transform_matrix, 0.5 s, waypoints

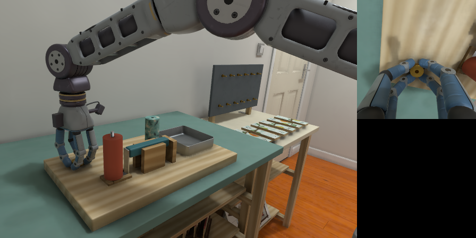R 605 -681 46, 0 1 -100, -29 96 1, 7, tips 19 -10 147, 18 13 147, -18 12 148, -18 -10 147. Base. Camera 809 -100 347, -66 -69 -29, -73 68 6
matrix: -0.957 -0.289 0.003 0.605 -0.289 0.957 0.006 -0.681 -0.005 0.005 -1.000 0.046; gripper: 0.007; thumb: 0.019 -0.010 0.147; index: 0.018 0.013 0.147; middle: -0.018 0.012 0.148; ring: -0.018 -0.010 0.147
base: 0.000 0.000 0.000

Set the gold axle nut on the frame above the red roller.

matrix: -0.955 -0.296 0.003 0.606 -0.296 0.955 0.004 -0.681 -0.004 0.003 -1.000 0.127; gripper: 0.000; thumb: 0.019 0.000 0.143; index: 0.018 0.001 0.141; middle: -0.018 -0.004 0.141; ring: -0.018 0.003 0.141
